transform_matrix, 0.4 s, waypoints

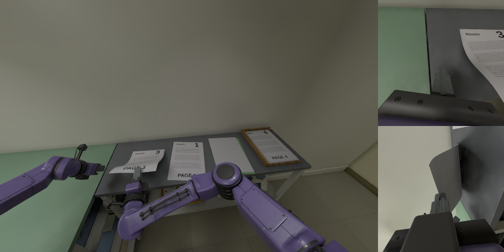R 508 167 1000, 99 10 -11, -11 -1 -99, 2. L 592 376 949, 55 -15 -82, -26 -96 0, 0. Base. Camera 137 -12 1509, 80 -12 -59, -15 -99 0
right matrix: 0.101 -0.109 0.989 0.508 -0.995 -0.014 0.100 0.167 0.003 -0.994 -0.109 1.000; gripper: 0.002
left matrix: 0.790 -0.265 0.554 0.592 -0.217 -0.964 -0.152 0.376 0.574 0.000 -0.819 0.949; gripper: 0.000
base: 0.000 0.000 0.000

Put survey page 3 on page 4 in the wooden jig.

right matrix: 0.101 -0.037 0.994 0.555 -0.995 -0.010 0.101 0.131 0.006 -0.999 -0.038 1.130; gripper: 0.000
